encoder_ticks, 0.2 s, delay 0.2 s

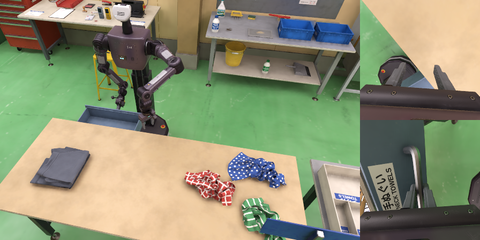R joints -14 18 -98 43 81 -12 -24, 163 -177 627, 87 1 -49, -49 0 -87, 14. L joints 99 43 -115 85 -71 8 2, 538 263 950, 0 -1 -100, 76 -64 1, 59. Torso joints 792. Base. Camera 1647 705 2217, -68 -13 -72, -20 98 1
1890,2248,937,2542,2974,1916,1774,14,3173,2533,743,3017,1236,2139,2074,59,792,0,0,2048

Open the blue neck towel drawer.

1858,2241,970,2533,2974,1948,1765,0,3173,2535,743,3018,1236,2138,2075,59,793,0,0,2048
